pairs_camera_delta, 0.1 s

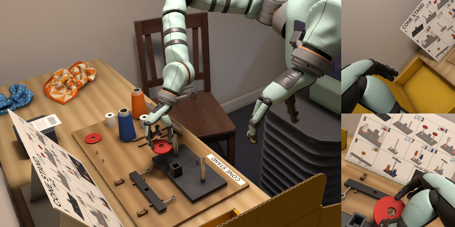R -28 84 1031, 19 96 20, -92 25 -29, 26, tips 13 12 105, 13 65 105, 5 38 53. L 185 24 656, 7 84 54, 88 -30 36, 81, tips 13 10 103, 18 -89 104, 3 -90 105. Base. Camera 747, -6 -84 -54

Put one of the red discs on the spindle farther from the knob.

R: position x=+44 y=+2 z=-33 rotation rx=-0.7 ry=-8.5 rz=-5.8 grip=-15 thumb thumb_x=+1 thumb_y=+21 thumb_z=-4 index index_x=+2 index_y=-20 index_z=-5 middle middle_x=+0 middle_y=+0 middle_z=+0 | L: position x=+0 y=+0 z=+0 rotation rx=+0.1 ry=+0.0 rz=+0.0 | base forward=+0 left=+0 turn_left=+0.0
